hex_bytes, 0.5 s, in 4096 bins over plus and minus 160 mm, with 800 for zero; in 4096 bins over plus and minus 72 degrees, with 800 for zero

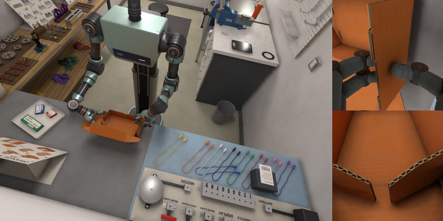R -309 1043 570, 85 47 -23, -26 -1 -97, 126, tips 0 -92 136, 12 76 144, -12 76 146. L -72 944 523, -47 88 -3, 85 45 -28, 2, tips 0 13 127, 12 -6 131, -12 -6 131. Base. Camera 1914, 8 83 56, 99 -10 0

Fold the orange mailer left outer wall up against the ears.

7FD7FF7FB80080080000080080080080080080080080080082894C7DD8A685C7D1EEF8008C883D800738863800741861800800800
